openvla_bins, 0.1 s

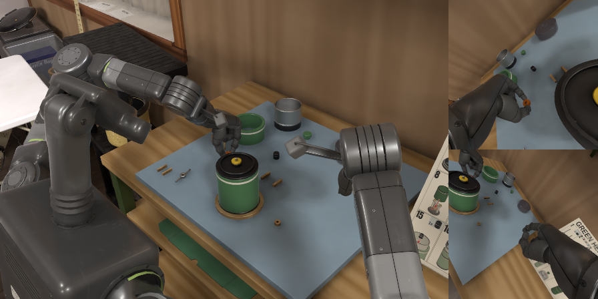R 222 98 796, 5 81 58, 33 -57 75, 0, tips 33 78 95, 29 109 121, 5 40 64, -10 38 59, -22 37 54. L 9 5 1136, 6 81 59, -74 43 -51, 5, tips 15 -32 124, 15 -61 126, 6 -44 67, -10 -42 60, -22 -40 54. Base. Camera 745, -6 -81 -59

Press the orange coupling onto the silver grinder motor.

128 128 128 128 128 128 0 128 128 128 128 128 128 128 128 128 128 128 128 128 128 128 128 133 131 128 132 131 0 128 128 128 128 128 128 128 128 128 128 128 128 128 128 128 128 128 128
